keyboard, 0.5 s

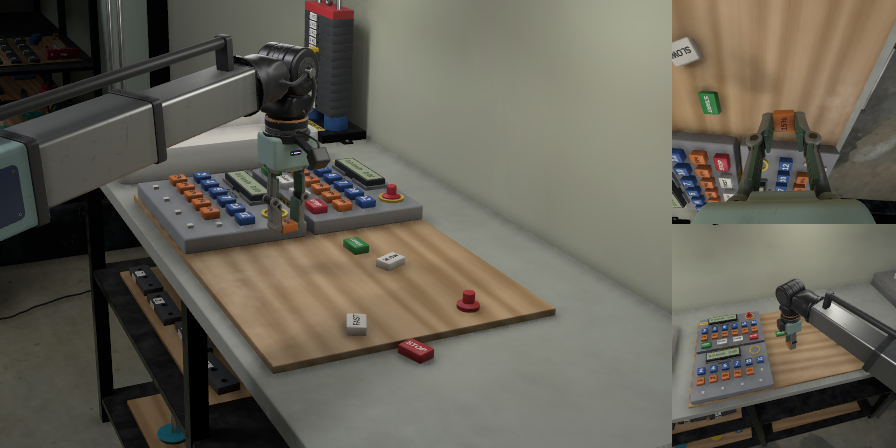R -61 527 1377, 0 100 0, -82 0 -57, 26. Base. Camera 618, 1 36 93, 100 -3 0

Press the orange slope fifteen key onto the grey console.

> a79 f1 w63 e7 x26
